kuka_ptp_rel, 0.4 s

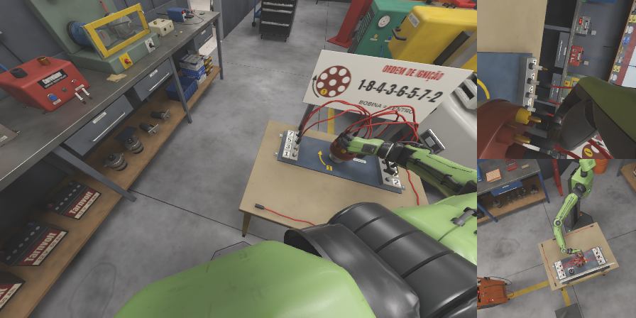R joints -29 75 57 58 -7, 414 -609 164, 86 -22 -45, 27 96 4, 2, tips 15 35 124, 16 59 125, 7 45 63, -11 43 55. Torso joints 776. Base. Head -18 56. Camera 116 -20 700, 53 -17 -83, -31 -95 0

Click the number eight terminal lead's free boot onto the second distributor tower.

PTP_REL {A1 0.21, A2 -0.35, A3 -0.08, A4 -0.28, A5 -0.32}
GRIP(0.0)
